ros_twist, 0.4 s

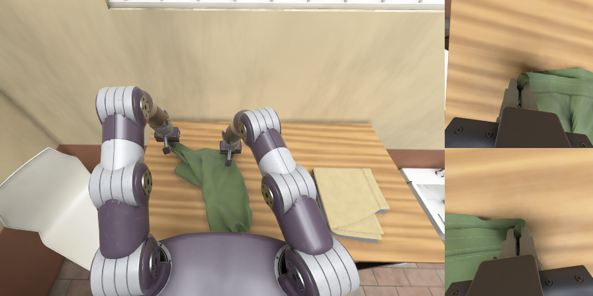R 570 -28 819, 25 1 -97, 5 -100 0, 9. L 573 238 900, 26 0 -97, 0 -100 -1, 8. Base. Camera 18 2 1605, 60 1 -80, 1 -100 0

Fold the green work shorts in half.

right_twist: {linear: {x: -0.024, y: -0.045, z: 0.157}, angular: {x: 0.01, y: -0.13, z: -0.06}}
right_gripper: {position: 0.005}
left_twist: {linear: {x: -0.024, y: -0.019, z: 0.093}, angular: {x: 0.00, y: -0.14, z: 0.00}}
left_gripper: {position: 0.005}
cmd_vel: {linear: {x: 0.000, y: 0.000}, angular: {z: 0.000}}
